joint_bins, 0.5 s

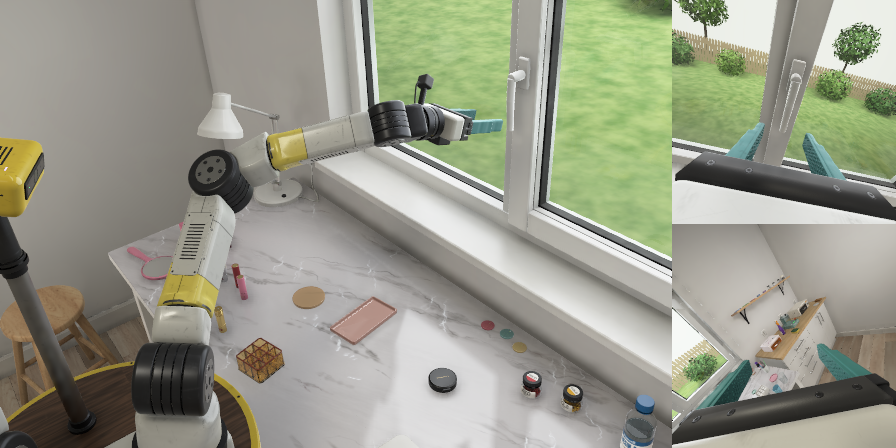R joints 35 -18 -14 121 66 87 89, 413 -239 1336, 67 70 -23, 63 -71 -32, 110. L joints -35 -56 -72 83 -116 47 -124, 22 941 1298, 0 96 -29, 100 0 0, 66. Camera 958 -18 1906, -72 44 -54, 57 82 -10

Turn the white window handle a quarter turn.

128 128 128 128 128 128 128 255 103 124 113 93 131 118 110 153
